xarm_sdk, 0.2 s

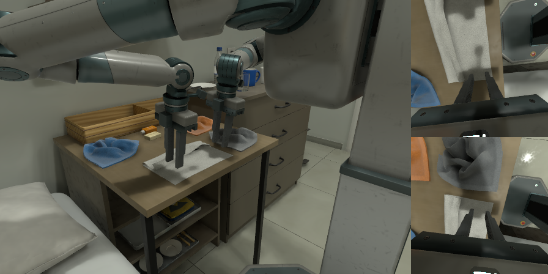R 372 -37 815, 12 2 -99, -99 0 -12, 34. L 372 170 815, 12 0 -99, -99 0 -12, 34. Base. Camera -176 597 1160, 65 -67 -37, -72 -70 -1
right.set_servo_cartesian([372.0, -37.5, 815.0, -173.2, 0.9, -90.0])
right.set_gripper_position(229)
left.set_servo_cartesian([372.2, 169.6, 814.7, -173.1, -0.3, -89.9])
left.set_gripper_position(227)
base.move(0.0, 0.0, 0.0)

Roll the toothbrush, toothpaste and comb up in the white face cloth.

right.set_servo_cartesian([352.2, -40.0, 800.4, -179.3, -0.1, -89.5])
left.set_servo_cartesian([354.0, 176.8, 800.0, -179.5, -0.2, -89.8])
base.move(0.0, -0.2, 0.0)
